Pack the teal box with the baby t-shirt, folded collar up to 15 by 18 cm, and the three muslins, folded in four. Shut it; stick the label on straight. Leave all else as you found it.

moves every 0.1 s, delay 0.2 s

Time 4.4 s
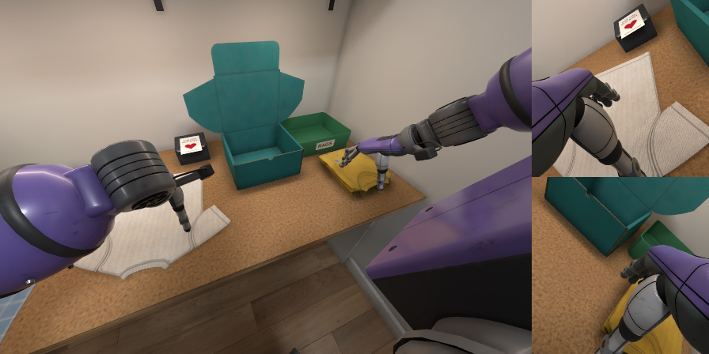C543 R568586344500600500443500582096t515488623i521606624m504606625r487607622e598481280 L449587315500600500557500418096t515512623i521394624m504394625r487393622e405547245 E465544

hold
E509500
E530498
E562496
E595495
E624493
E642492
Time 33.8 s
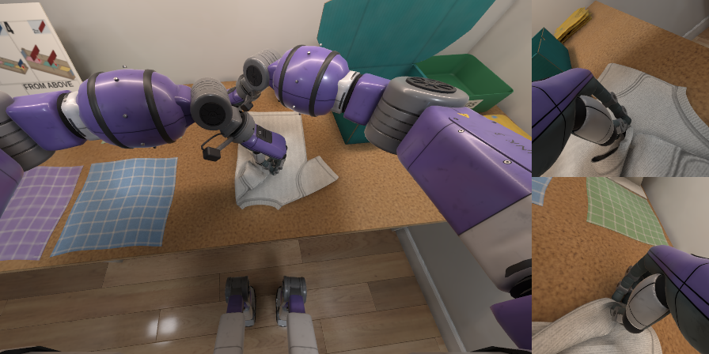C562 R474608356500600500410500543004t516541621i521558623m504562624r487560622e554549303 L503603312500600500400500500000t517448620i523441627m503454622r488453622e409545290 E500562

R502500499t500503499i500497499m500497500r500497500
hold
Rt500503499
Ri499497499m500499500r500499500
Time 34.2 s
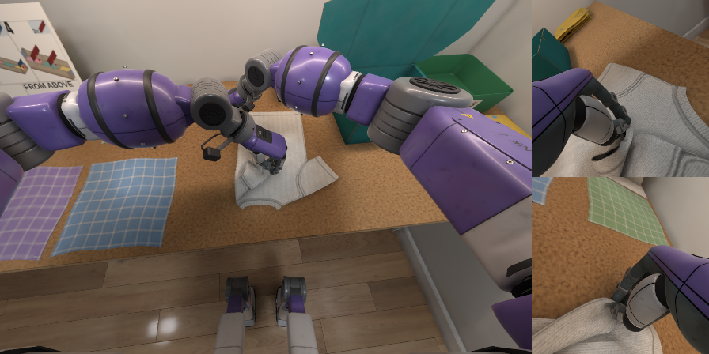C562 R475608356500600500410500543001t516542621i521556623m504559624r487558622e555549302 L503603312500600500400500500000t517448620i523441627m503454622r488453622e409545290 E500562

Rt500504499
Ri500496499m500499500r500499500
hold
Rm500499500r500498499
Rm500499500
Rt500504499i499495499
Rm500499500
Rt500505499
R501501500t501506498m500498500r500499500
Ri500494498
Rt501506498r500498500
R500500500
Rm500499500
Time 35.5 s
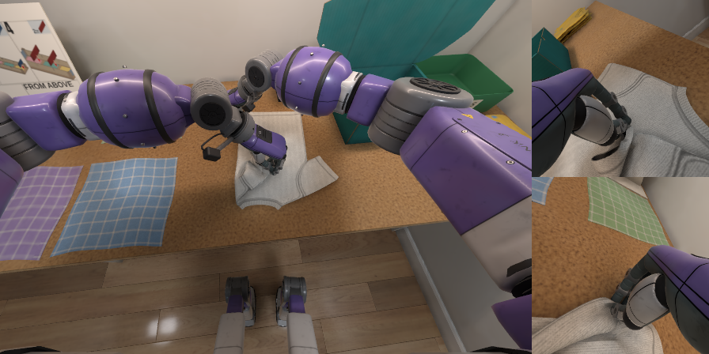C562 R475608356500600500410500543000t516542622i521556624m504556624r487553621e556549302 L503603312500600500400500500000t517448620i523441627m503454622r488453622e409545290 E500562

Rt500507498
Rm500498499
Ri499493498
Rr500499500
R500499500
R500496501i500492498
R501493502t501508497
R502490503m500498500r500499500
R503489504
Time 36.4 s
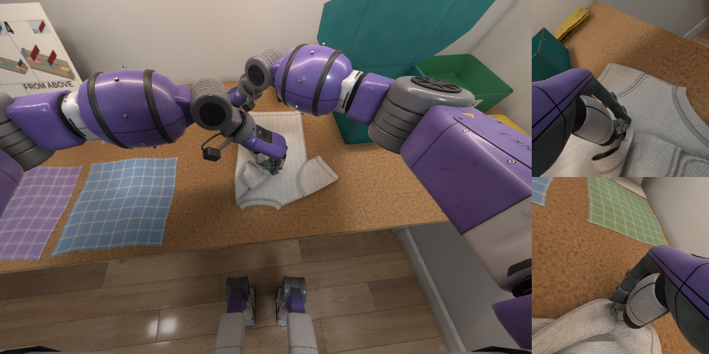C562 R475607356500600500410500543000t515542622i521556625m504555624r487552621e556549303 L503603312500600500400500500000t517448620i523441627m503454622r488453622e409545290 E500562

R504490505500498500500i499492497
R506491505500497500500t501509497m500498499r500499500
R508492506500497500500
R510494506500496500500
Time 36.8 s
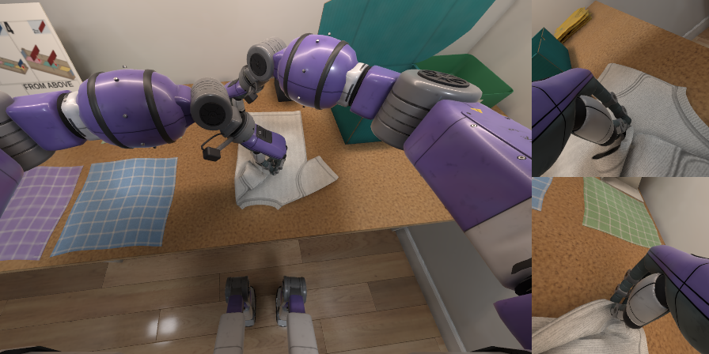C562 R476603358500600500409500541000t515542623i521556625m504554624r487551621e556547303 L503603312500600500400500500000t517448620i523441627m503454622r488453622e409545290 E500562

R511496506500495500500
R511498506500495500500
R511500505500495500500
R511503505500496500500
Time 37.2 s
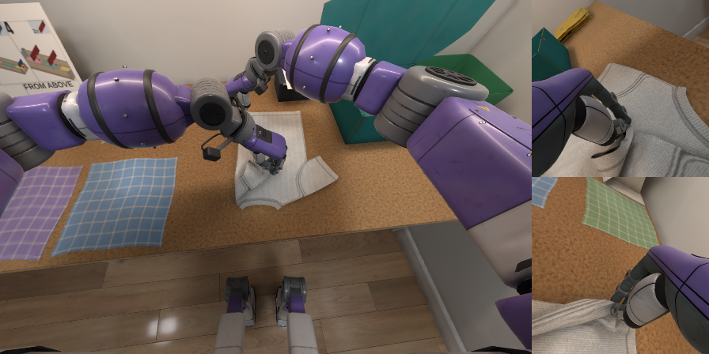C562 R481600360500600500406500535000t515542623i521556625m504554624r487550621e557546303 L503603312500600500400500500000t517448620i523441627m503454622r488453622e409545290 E500562

R510505504500496500500
R510507504500496500500
R507507503500496500500
R505505502
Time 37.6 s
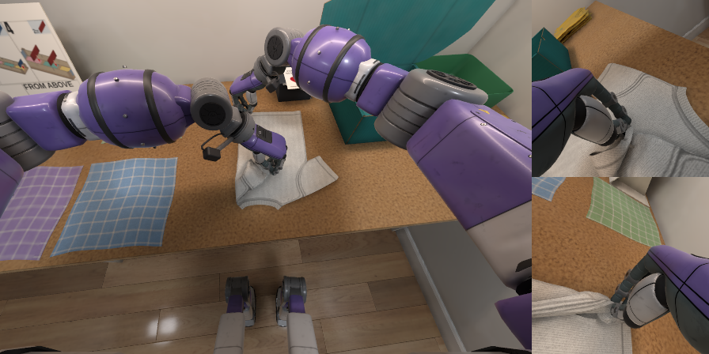C562 R485602362500600500404500529000t515542623i521556625m504554624r487550621e558547303 L503603312500600500400500500000t517448620i523441627m503454622r488453622e409545290 E500562

hold
hold
hold
hold
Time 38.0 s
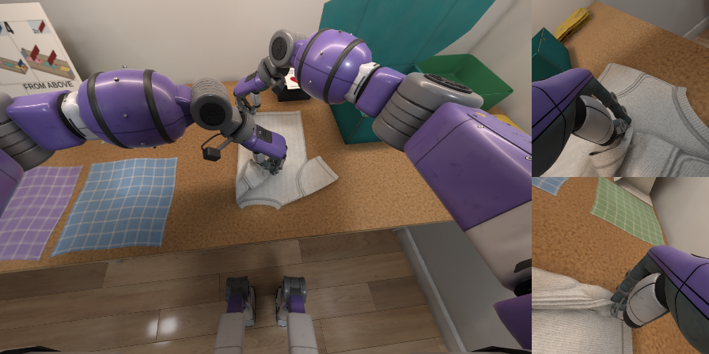C562 R487603363500600500404500527000t515542623i521556625m504554624r487550621e557548303 L503603312500600500400500500000t517448620i523441627m503454622r488453622e409545290 E500562

R500501501500499500500
R501502501 L501502500
R502503502 L502503500
R503503502 L502504500
R503503502 L502503500
R503504502 L503504500
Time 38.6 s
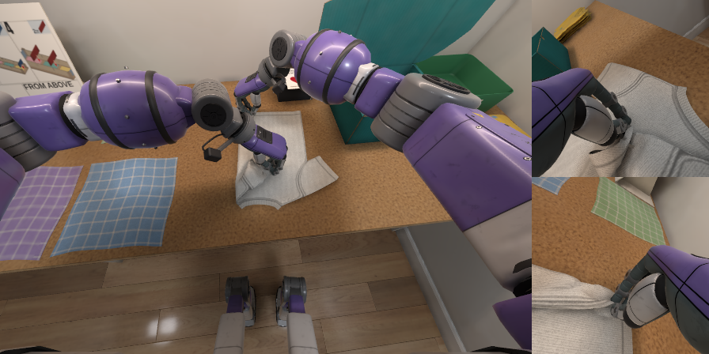C562 R487604363500600500403500526000t515542623i521556625m504554624r487550621e557548303 L503603312500600500400500500000t517448620i523441627m503454622r488453622e410546291 E500562

R502504503 L503503500
R501502502 L502502500
hold
hold
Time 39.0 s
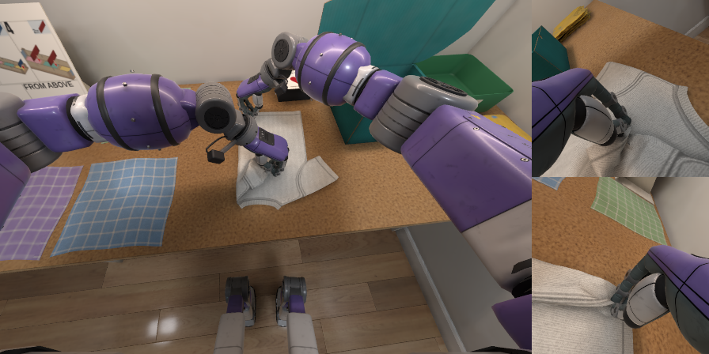C562 R488606364500600500403500526000t515542623i521556625m504554624r487550621e556549302 L504605312500600500400500500000t517448620i523441627m503454621r488453622e411547291 E500562

hold
R501500500 L501500500
R503500499t501506498i500494498m501500500r500502500e504496501 L502499500t503479487i496526488m502503499r500498500
R504500499t500497500i500500499m500504501r500507500 L503499500t500500499i498511495m501494502r499492501
R504499500t500493502i500503500m500505502r500508500 L504499500t498512504i498504498m501492503r500492500
